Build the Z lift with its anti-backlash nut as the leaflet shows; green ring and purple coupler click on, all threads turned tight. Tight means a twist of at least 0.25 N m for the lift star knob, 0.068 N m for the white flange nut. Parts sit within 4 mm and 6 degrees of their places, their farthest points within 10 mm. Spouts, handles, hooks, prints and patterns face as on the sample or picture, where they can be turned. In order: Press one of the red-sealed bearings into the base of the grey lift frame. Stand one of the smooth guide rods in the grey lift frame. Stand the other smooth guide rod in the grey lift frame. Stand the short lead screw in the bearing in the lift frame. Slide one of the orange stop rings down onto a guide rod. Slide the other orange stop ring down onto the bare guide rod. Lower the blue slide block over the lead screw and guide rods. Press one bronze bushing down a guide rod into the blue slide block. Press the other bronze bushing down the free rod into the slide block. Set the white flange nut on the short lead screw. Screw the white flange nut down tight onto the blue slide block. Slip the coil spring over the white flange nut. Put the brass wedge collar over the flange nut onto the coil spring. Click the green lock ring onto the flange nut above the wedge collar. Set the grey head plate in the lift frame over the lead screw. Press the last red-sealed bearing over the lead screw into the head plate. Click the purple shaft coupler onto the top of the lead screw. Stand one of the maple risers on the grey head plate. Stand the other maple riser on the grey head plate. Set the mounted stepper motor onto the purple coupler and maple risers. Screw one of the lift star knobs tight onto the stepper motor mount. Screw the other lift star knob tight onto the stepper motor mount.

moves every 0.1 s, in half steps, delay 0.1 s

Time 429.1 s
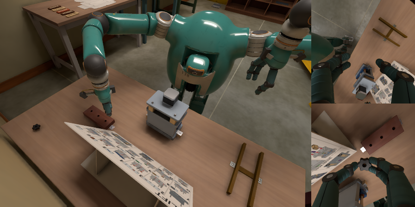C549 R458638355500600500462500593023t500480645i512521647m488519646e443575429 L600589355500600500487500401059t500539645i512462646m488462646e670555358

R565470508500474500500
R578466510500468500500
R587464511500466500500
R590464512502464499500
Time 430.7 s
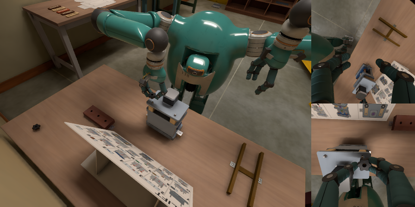C549 R507617361500600500413500550023t500480645i512521647m488519646e454566414 L600589355500600500487500401059t500539645i512462646m488462646e670555358

R502502499
R501510497
R503518497
R503522497
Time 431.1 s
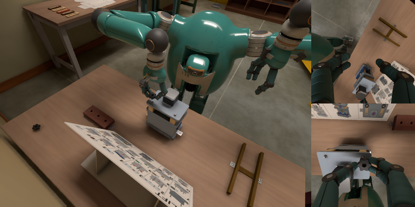C549 R507618361500600500413500550023t500480645i512520646m488519646e454566413 L600589355500600500487500401059t500539645i512462646m488462646e670555358

R503518497
R501510497
hold
hold
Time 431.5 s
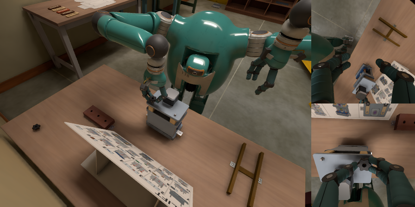C549 R507622360500600500413500550023t500480645i512520646m488519646e454568413 L600589355500600500487500401059t500539645i512462646m488462646e670555358

hold
R500502500
R500506500
R500510500
R500510500
